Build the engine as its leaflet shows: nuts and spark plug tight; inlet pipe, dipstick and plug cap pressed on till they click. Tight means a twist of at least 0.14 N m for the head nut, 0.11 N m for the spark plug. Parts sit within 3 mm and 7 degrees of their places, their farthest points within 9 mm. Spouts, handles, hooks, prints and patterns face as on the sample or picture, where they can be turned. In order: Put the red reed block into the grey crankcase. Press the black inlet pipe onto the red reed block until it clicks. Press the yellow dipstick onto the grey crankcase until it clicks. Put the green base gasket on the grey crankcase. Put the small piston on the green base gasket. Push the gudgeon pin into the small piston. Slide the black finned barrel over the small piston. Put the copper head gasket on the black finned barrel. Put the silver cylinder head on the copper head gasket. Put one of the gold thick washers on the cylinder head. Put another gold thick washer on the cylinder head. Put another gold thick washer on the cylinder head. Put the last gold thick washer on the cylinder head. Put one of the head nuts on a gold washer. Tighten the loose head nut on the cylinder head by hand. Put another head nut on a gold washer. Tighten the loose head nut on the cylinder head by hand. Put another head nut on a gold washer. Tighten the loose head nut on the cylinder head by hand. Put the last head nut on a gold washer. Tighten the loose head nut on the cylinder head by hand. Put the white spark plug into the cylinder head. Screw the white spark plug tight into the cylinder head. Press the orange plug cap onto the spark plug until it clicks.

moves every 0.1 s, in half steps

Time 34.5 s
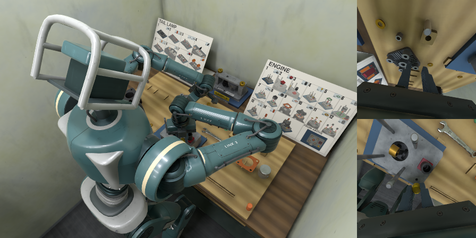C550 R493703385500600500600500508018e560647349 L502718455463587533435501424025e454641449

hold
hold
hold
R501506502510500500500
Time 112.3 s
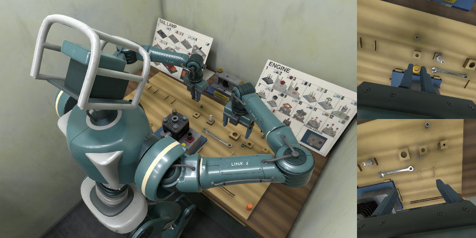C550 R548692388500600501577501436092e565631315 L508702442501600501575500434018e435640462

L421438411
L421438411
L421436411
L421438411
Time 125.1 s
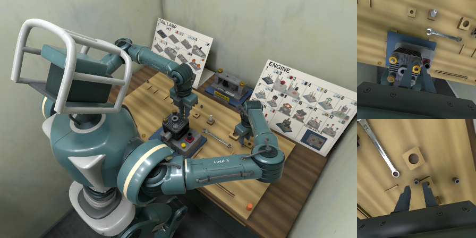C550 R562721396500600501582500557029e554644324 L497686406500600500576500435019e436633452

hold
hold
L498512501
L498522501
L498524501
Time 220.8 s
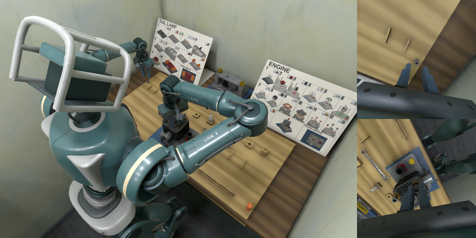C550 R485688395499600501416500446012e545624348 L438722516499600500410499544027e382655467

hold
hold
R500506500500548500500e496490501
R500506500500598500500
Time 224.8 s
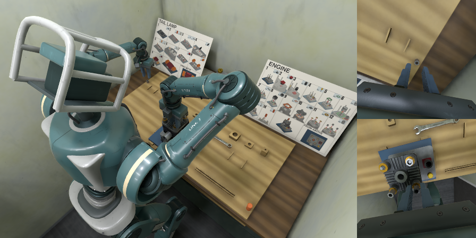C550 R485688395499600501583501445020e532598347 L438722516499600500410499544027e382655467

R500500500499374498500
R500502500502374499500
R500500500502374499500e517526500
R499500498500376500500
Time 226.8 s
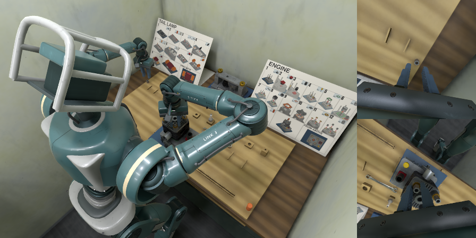C550 R485688395499600501400499491020e545623348 L438722516499600500410499544027e382655467

R500500500500510500480
R500500500500524500500
R500500500500560500500
R500500500500596500500e493480500
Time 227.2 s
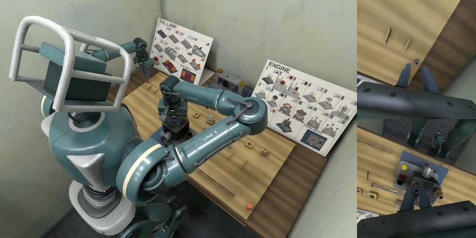C550 R485688395499600501402499520012e544622348 L438722516499600500410499544027e382655467

R500500500498616501500
R500500500498620501500e493476497
R500500500500620503500
R500500500501622502500
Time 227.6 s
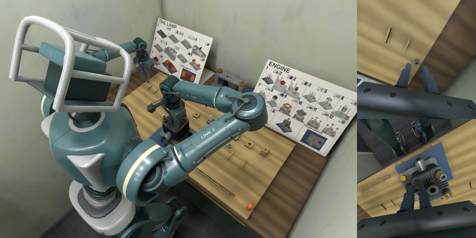C550 R485688395499600501451499587012e543617348 L438722516499600500410499544027e382655467

R500500500501622502500e490476497
R498500501500620503500
R498500501501620502500
R498500501501620502500e489476498
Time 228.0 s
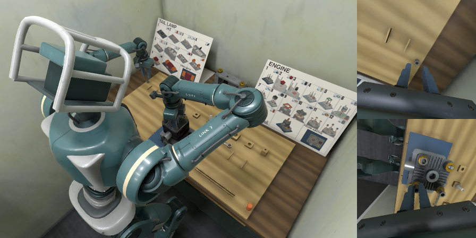C550 R485688395500600501534500594012e541613348 L438722516499600500410499544027e382655467

R498500501501620502500
R498500501501622502500e486472498
R500500503501620502500
R500500503501620502500e483470497
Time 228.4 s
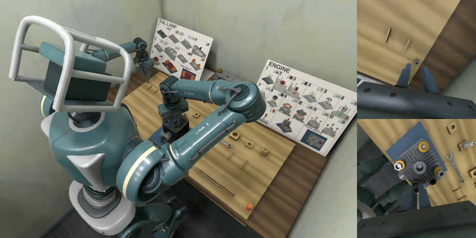C550 R485688395499600501593500536012e538607347 L438722516499600500410499544027e382655467

R500500503501622502500
R500500503501622502500
R500500503501620502500e476466498
R500500503501620502500
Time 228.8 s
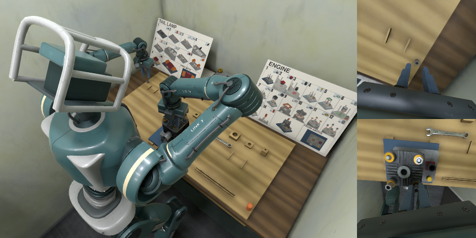C550 R485688395499600501588501452012e534601347 L438722516499600500410499544027e382655467

R501500502500620500500
R502498503500620503500
R502498503501620502500e466462497
R502498503500622500500
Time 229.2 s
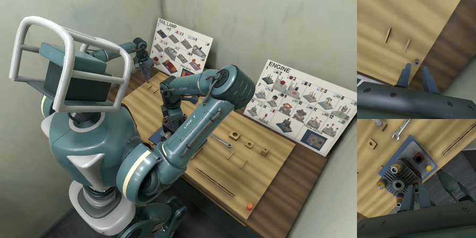C550 R485689395499600501521501402012e528594347 L438722516499600500410499544027e382655467

R502498503500620500500
R502498503500612500500
R501498502500574500500
hold
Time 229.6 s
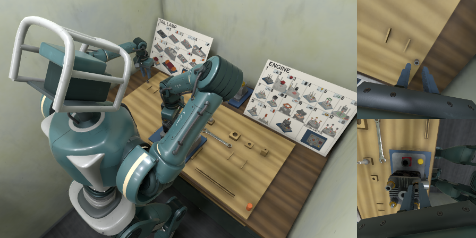C550 R485689395499600501458500409012e520587347 L438722516499600500410499544027e382655467

hold
hold
R501498502500466500510
R501498502500430500508
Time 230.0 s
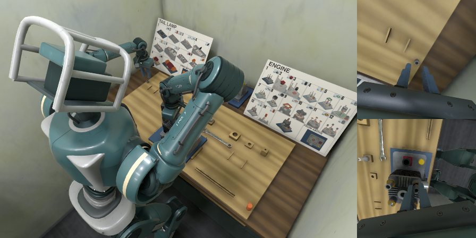C550 R485689395499600500472500404012e521587347 L438722516500600500410499544027e382655467

R501498502502400499500
R501498502502382499500
R501500502500372500500
R502502499500374500500e534538500
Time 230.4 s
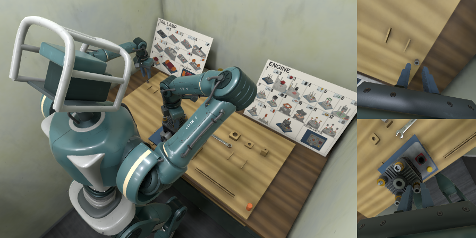C550 R485688395499600501551501414020e530595347 L438722516499600500410499544027e382655467

R500502500502374499500
R499500498502374499500
R499500498500374497500
R500500500499376498500e521532502
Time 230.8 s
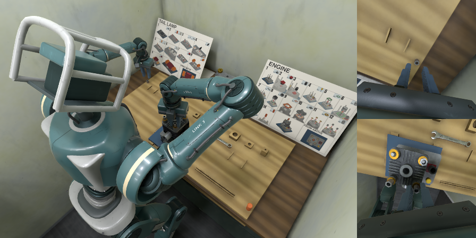C550 R485688395500600501599501487020e535602347 L438722516499600500410499544027e382655467

R500500500500374500500
R500500500500374500500e518530502
R500502500502376499500
R499502498502374499500
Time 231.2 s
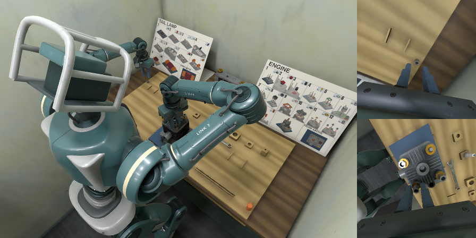C550 R485688395499600501573500569020e539609348 L438722516499600500410499544027e382655467

R500500500500374500500e513526501
R500500500500374500500
R500500500502374499500
R500500500502374499500e508522501
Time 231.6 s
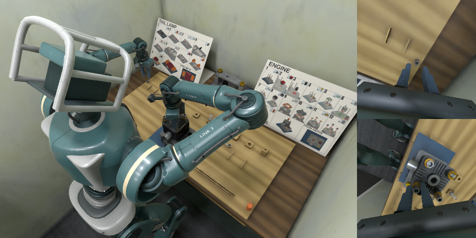C550 R485688395499600501491499600020e542615348 L438722516499600500410499544027e382655467

R500500500499376498500
R500500500499374498500
R500500500500374500500e507520503
R500502500500374500500
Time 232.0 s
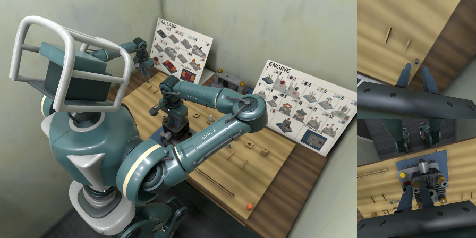C550 R485688395499600501417499555020e543619348 L438722516499600500410499544027e382655467

R500500500502376499500
R500500500502384499500e506516498
R500500500500422500500
hold
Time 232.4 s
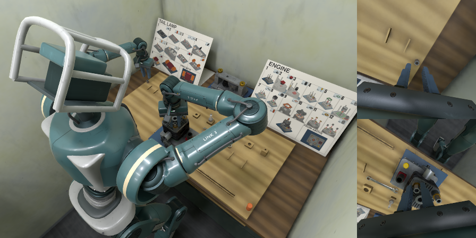C550 R485688395499600501400499492020e544622348 L438722516499600500410499544027e382656467

hold
R500500500500500500500
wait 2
R500500500500508500480
R500500500500522500500
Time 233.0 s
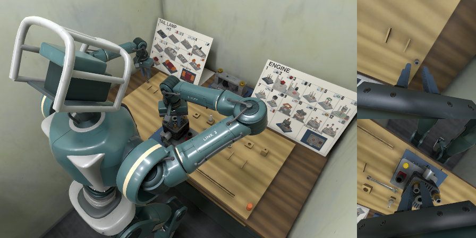C550 R485688395499600501400499495015e544623348 L438722516499600500410499544027e382655467

R500500500500560500500
R500500500500596500500e496484498
R500500500500616500500
R500500500498620501500e495476496
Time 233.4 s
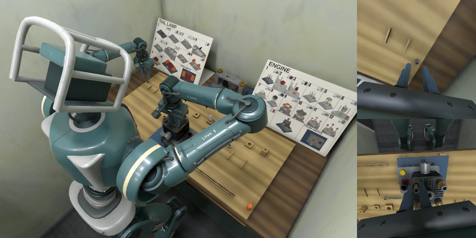C550 R485689395500600501419499559013e544620348 L438722516499600500410499544027e382656467

R500500500500622503500
R500500500500620500500
R498500501500620500500e493476497
R498500501501620502500
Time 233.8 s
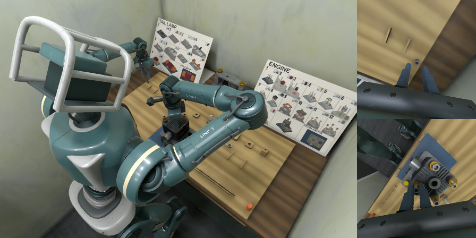C550 R485689395500600501492499600013e542615348 L438722516499600500410499544027e382655467

R498500501501620502500
R498500501500620503500e490476497
R498500501500622503500
R498500501501622502500
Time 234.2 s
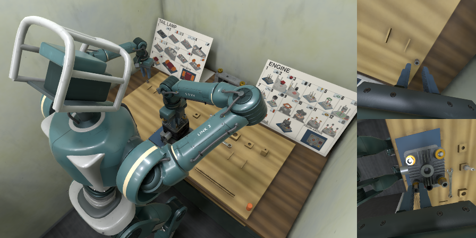C550 R485689395499600501571500571013e540610348 L438722516499600500410499544027e382655467

R500500503500620500500e487476499
R500500503501620502500
R500500503501620502500e482468498
R500500503501620502500
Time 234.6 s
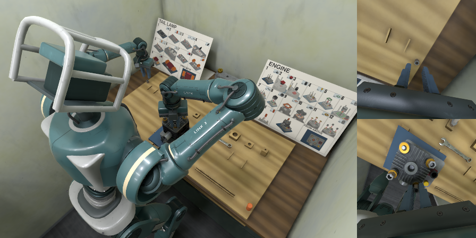C550 R485689395499600501600501494013e537605347 L438722516499600500410499544027e382655467

R500500503500620503500
R500498503500622503500e476466498
R502498503501622502500
R502498503500620500500
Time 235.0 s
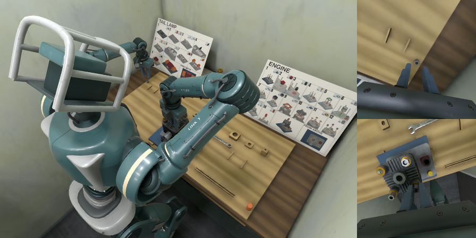C550 R485689395499600501560501420013e532598347 L438722516500600500410499544027e382655467

R502498503500622500500
R502498503501622502500e463460497
R502498503501620502500
R502498503500612500500
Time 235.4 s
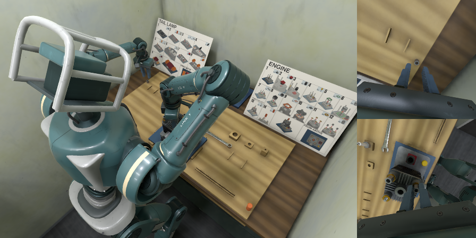C550 R485689395499600501479500402013e525590347 L438722516499600500410499544027e382655467

R502498503500572500500
R501498502500530500500
hold
hold
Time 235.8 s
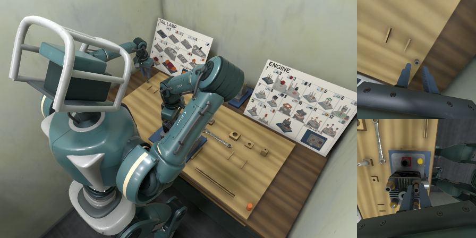C550 R485689395499600501457500410013e521587347 L438722516499600500410499544027e382655467

R501498502500464500510
R501498502502428499507
R503500500502398499500
R502502499500384497500
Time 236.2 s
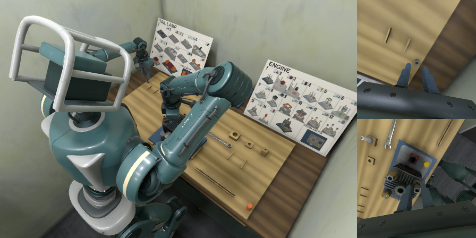C550 R485689395499600501510501400020e526591347 L438722516500600500410499544027e382655467

R500500500499376498500
R500500500500376500500
R500500500500376500500e529536499
R499502498502374499500
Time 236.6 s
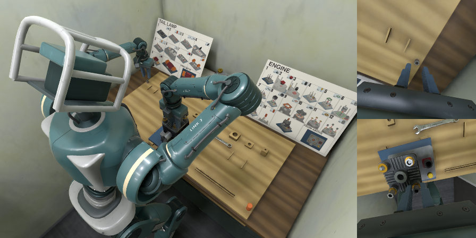C550 R485689395499600501583501444020e533600347 L438722516499600500410499544027e382655467

R499500498502374499500
R500500500502374499500e521532502
R500500500500374500500
R500502500500376500500
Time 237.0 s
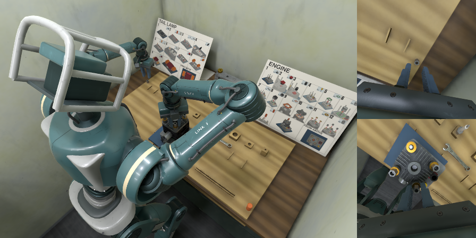C550 R485689395499600501595501530020e538606347 L438722516500600500410499544027e382655467

R500502500502374499500e514528502
R500500500502374499500
R499500498500374497500
R500500500502374499500e510524500
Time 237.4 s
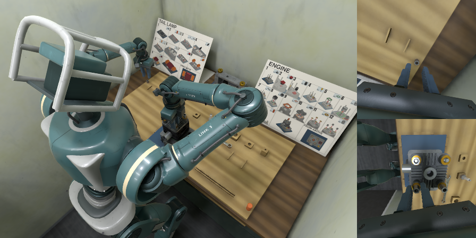C550 R485689395500600501536499593020e541612348 L438722516499600500410499544027e382655467

R500500500500374500500
R500500500500374500500
R500500500499374498500e508522504
R500502500502374499500
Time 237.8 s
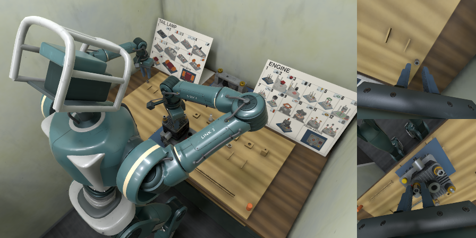C550 R485689395499600501449499586020e543617348 L438722516499600500410499544027e382655467

R500500500502374499500
R500500500500374500500e506518501
R500500500499374498500
R498500501502382499500
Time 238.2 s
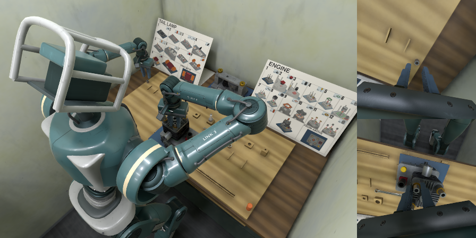C550 R485689395499600501401499514020e544622348 L438722516499600500410499544027e382656467

R500500500500424500500
hold
R500500500500496500500
hold
R500500500500502500480
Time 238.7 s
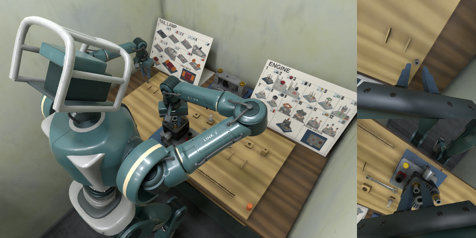C550 R485689395499600501400499491020e545624348 L438722516499600500410499544027e382656467

R500500500500508500500
R500500500500522500500e497490500
R500500500500558500500
R500500500500596500500
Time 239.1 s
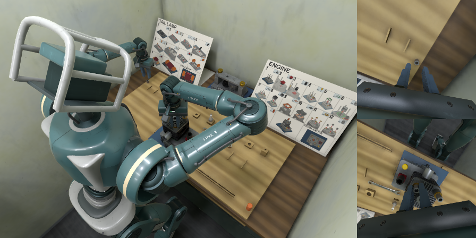C550 R485689395499600501401499511014e544622348 L438722516499600500410499544027e382655467

R500500500500616500500e494480499
R500500500498620501500
R500500500498620501500e492478499
R500500500498620501500
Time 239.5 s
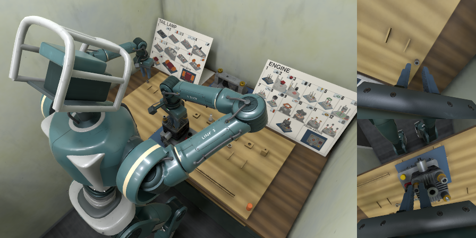C550 R485689395499600501442499581013e543618348 L438722516499600500410499544027e382655467

R500500500500622500500
R498500501500622500500e493474497
R498500501501620502500
R498500501501620502500
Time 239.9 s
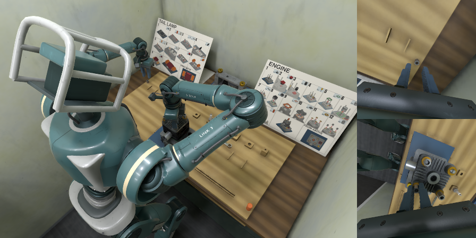C550 R485689395499600501524499597013e541614348 L438722516499600500410499544027e382655467

R498500501501620502500e489476498
R498500501501622502500
R500500503500620503500e486472498
R500500503500620503500
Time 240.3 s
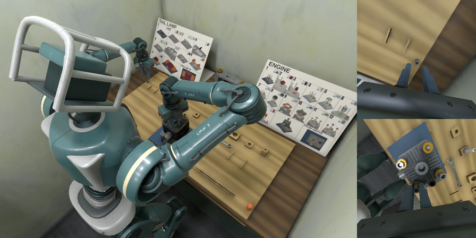C550 R485689395499600501589500545013e539608348 L438722516499600500410499544027e382655467

R500500503501620502500
R500500503500620500500e482470498
R500500503501622502500
R501500502501620502500
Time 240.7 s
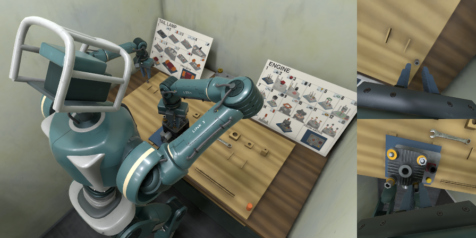C550 R485689395499600501592501462013e535602347 L438722516499600500410499544027e382656467

R501500502501620502500e474464499
R501500502501620502500
R501498502500620503500
R501498502500622503500
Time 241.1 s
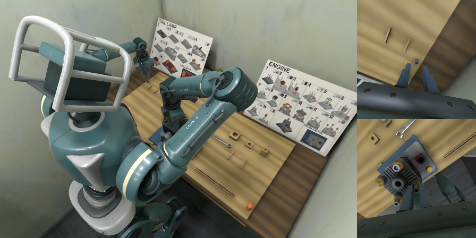C550 R485689395499600501532501405013e530595347 L438722516500600500410499544027e382655467

R501498502500622500500e460460499
R501498502500614500500
R501498502500574500500
hold
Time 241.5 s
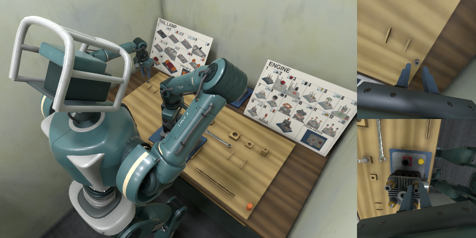C550 R485689395499600501459500409013e523589347 L438722516499600500410499544027e382655467

hold
hold
R501498502500466500510
R501498502502430499507
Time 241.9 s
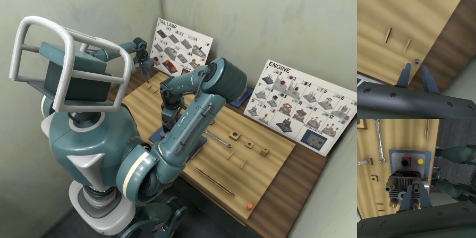C550 R485689395499600501465500406018e523589347 L438722516500600500410499544027e382655467

R502500499500400497500
R500502497500384497500
R500502500500374500500
R500500500500374500500
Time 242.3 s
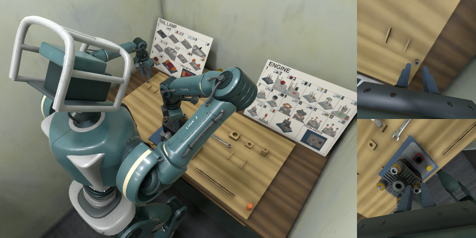C550 R485689395499600501541501409020e531597347 L438722516500600500410499544027e382655467

R500500500502374499500e523532501
R499500498500374497500
R500500500500374497500
R500502500500374500500
